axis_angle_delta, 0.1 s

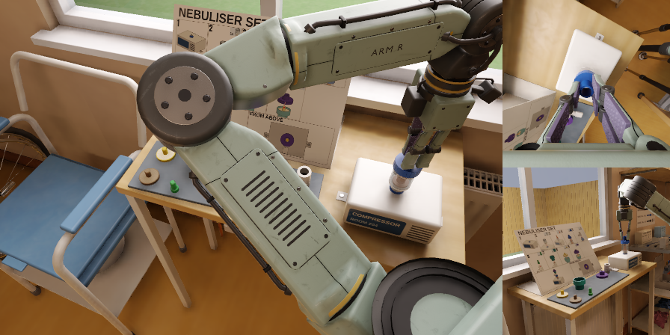R 422 -285 174, 0 0 -100, -83 56 0, 20. Camera 251 179 647, 53 -37 -77, -61 -79 -4

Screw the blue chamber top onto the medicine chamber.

position: 0.1 0.0 -0.5; gripper: 0.0
